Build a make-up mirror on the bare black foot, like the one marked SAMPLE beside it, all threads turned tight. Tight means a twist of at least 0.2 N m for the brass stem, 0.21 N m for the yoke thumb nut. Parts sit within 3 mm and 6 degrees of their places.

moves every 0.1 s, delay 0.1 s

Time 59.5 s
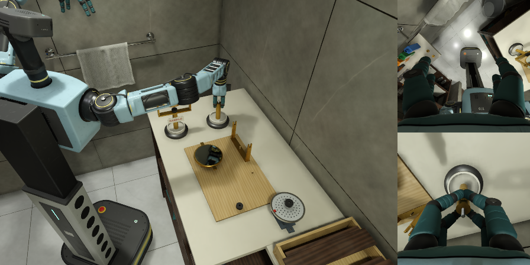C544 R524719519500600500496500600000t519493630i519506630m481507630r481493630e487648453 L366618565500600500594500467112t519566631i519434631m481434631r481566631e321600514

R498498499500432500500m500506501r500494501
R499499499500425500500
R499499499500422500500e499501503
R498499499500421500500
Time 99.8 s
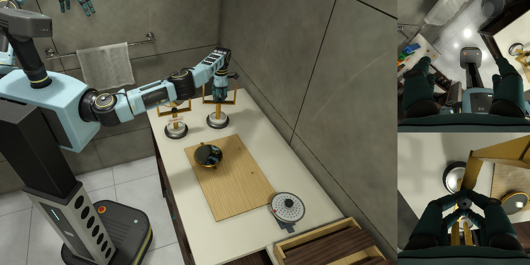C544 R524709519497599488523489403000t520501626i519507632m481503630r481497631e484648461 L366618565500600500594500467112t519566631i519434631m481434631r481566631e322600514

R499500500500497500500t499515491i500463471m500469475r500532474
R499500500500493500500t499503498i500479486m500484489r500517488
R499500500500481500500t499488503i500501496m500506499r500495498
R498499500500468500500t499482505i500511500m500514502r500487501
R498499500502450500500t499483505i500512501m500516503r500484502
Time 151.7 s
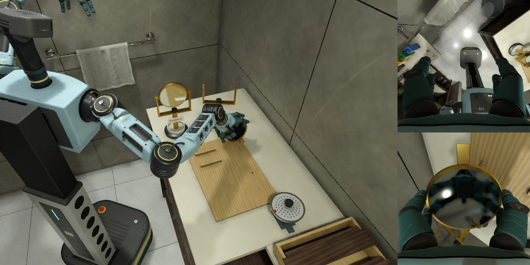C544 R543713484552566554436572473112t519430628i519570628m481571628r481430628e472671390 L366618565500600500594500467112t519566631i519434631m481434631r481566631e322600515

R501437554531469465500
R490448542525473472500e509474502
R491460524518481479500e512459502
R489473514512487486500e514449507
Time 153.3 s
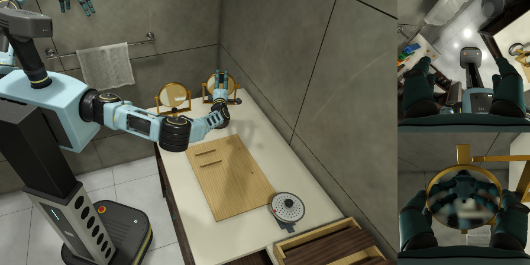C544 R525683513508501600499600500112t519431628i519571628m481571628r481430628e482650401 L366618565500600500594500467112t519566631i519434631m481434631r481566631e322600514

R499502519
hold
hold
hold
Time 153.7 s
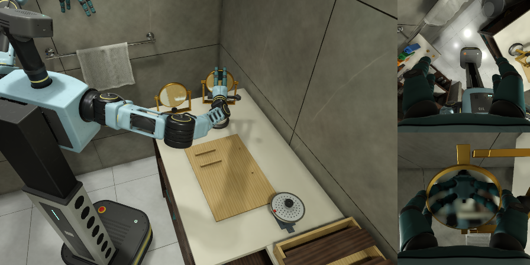C544 R525684519507500600499600500112t519431628i519571628m481571628r481430628e484652404 L367618565500600500594500467112t519566631i519434631m481434631r481566631e322600514

Ri501470507m501470507r501528506
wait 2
R499499500
R499500500
R499500500500500499500
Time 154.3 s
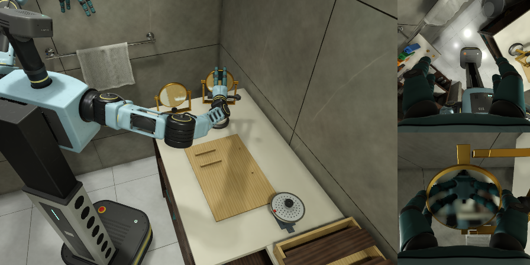C544 R525684519507500600499600500112t519431628i519571628m481571628r481430628e484652405 L367618565500600500594500467112t519566631i519434631m481434631r481566631e322600514

R499501500
R498501500
R498502499
R498503499
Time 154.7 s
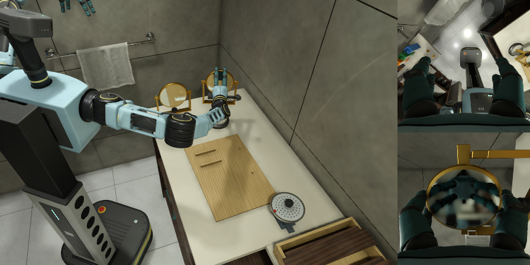C544 R525685519507500600500600500112t519431628i519571628m481571628r481430628e484652405 L367618565500600500594500467112t519566631i519434631m481434631r481566631e322600514

R498504499
hold
hold
hold
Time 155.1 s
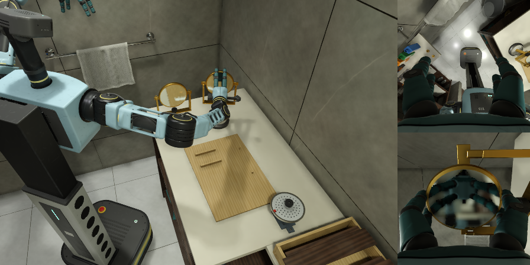C544 R525686519507500600500600500112t519431628i519571628m481571628r481430628e484652406 L367618565500600500594500467112t519566631i519434631m481434631r481566631e322600514

hold
R499502499500501500500
R499505499
R499507499
R498508499
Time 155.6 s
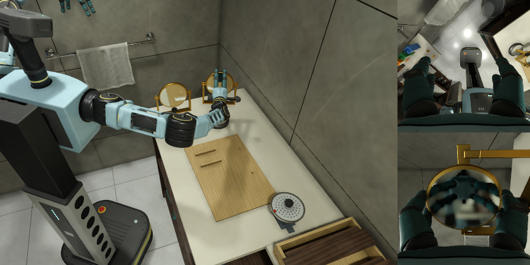C544 R525687519507500600500600500112t519431628i519571628m481571628r481430628e485653406 L366618565500600500594500467112t519566631i519434631m481434631r481566631e322600514

Rm501469508r501527507
hold
R498500499
hold
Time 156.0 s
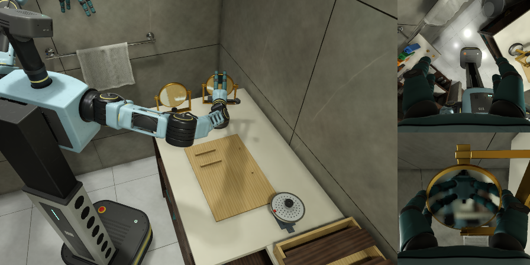C544 R525689519508500600500600500112t519431628i519571628m481571628r481430628e485653406 L366618565500600500594500467112t519566631i519434631m481434631r481566631e322600514

Rm501468508r501527507
hold
Rt499514505i501478506m501476507r501521506
Rt500505502i500493503m500492503r500507503
Rt500499499i500501499m500501499r500499499
Rt500497498i500503498m500503498r500497498
Ri500503498m500503498
hold
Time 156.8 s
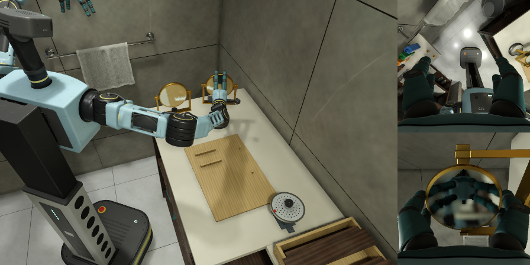C544 R525690519508500600500600500112t518427626i519574626m481573626r481426626e485653407 L366618565500600500594500467112t519566631i519434631m481434631r481566631e322600514

Rm500502499r500499499
hold
Rm500503499
R499498500m500503498
hold
Rm500503498
Rm500503498
Rm500503498
R499498498
R498499493500500500500
R498499488m500503499
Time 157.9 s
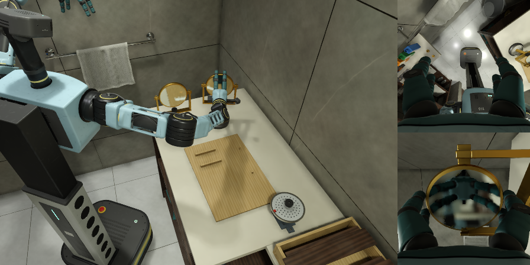C544 R525689519508500600500600500112t518427626i519575626m481575625r481426625e485653406 L366618565500600500594500467112t519566631i519434631m481434631r481566631e322600514

R497498483m500503499
R497496479
R496492473
R496488465t500499499i500502499r500499500e486490475
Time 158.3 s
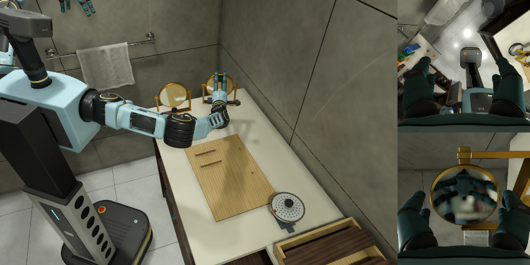C544 R524688513508500600500600500112t518427626i519575626m481577624r481426625e483651402 L366618565500600500594500467112t519566631i519434631m481434631r481566631e322600514

R496485458t500497499r500498500e482488471
R495483454t500497499i500502499r500498499
R495485457t500497499i500502499r500498499
R496487465
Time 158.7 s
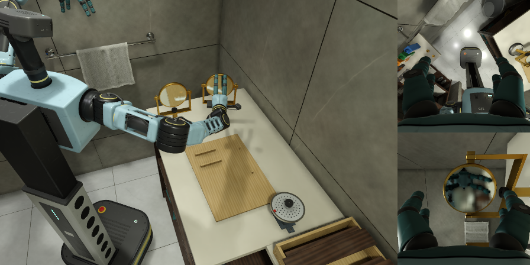C544 R524685501508500600500600500112t518424625i519576625m481578624r481424625e477646393 L366618565500600500594500467112t519566631i519434631m481434631r481566631e322600514

R497491477
hold
hold
hold
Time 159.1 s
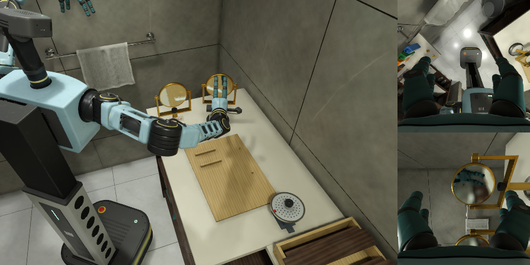C544 R523682494508500600500600500112t518423625i519577624m481578624r481423624e474644390 L366618565500600500594500467112t519566631i519434631m481434631r481566631e322600515

hold
hold
hold
hold
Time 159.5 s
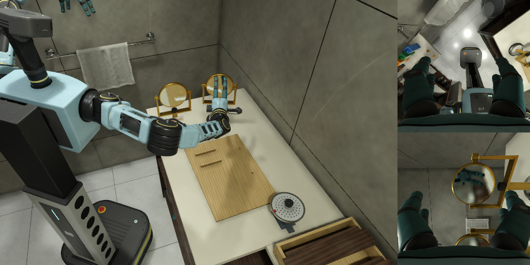C544 R523682494508500600500600500112t518423625i519577624m481578624r481423624e474644390 L366618565500600500594500467112t519566631i519434631m481434631r481566631e322600515

hold
hold
hold
hold
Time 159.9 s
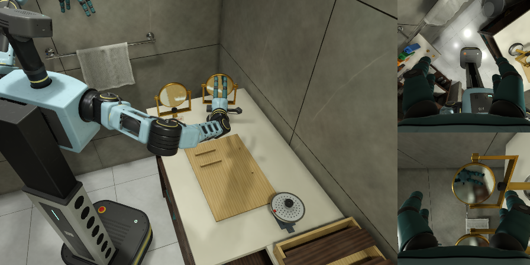C544 R523682494508500600500600500112t518423625i519577624m481578624r481423624e474644390 L366618565500600500594500467112t519566631i519434631m481434631r481566631e322600515

done
